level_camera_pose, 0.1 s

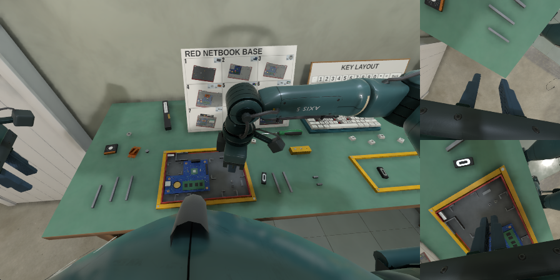R 62 392 255, 0 100 0, -19 0 -98, 5. L -409 328 182, -1 100 0, 40 0 -92, 34. Base. Head -5 48. Camera 1300, 0 74 67, 100 0 0
R516598314500600500481500402005 L398582296499600500540500408034 B500500500 E500500

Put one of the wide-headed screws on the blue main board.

R503600309500600500476500403006 L398582296500600500540500408034
